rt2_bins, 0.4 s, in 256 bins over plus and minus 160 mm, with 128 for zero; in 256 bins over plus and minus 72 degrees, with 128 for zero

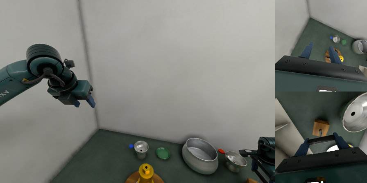R 465 -618 101, -4 -14 -99, 98 -21 -1, 79. L 498 203 494, 59 -3 -81, -5 -100 0, 53. Base. Camera 123 -1 677, 94 -1 -33, -1 -100 0

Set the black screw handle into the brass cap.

0 127 165 174 129 128 141 96 128 128 128 128 128 128 132 128 128 128
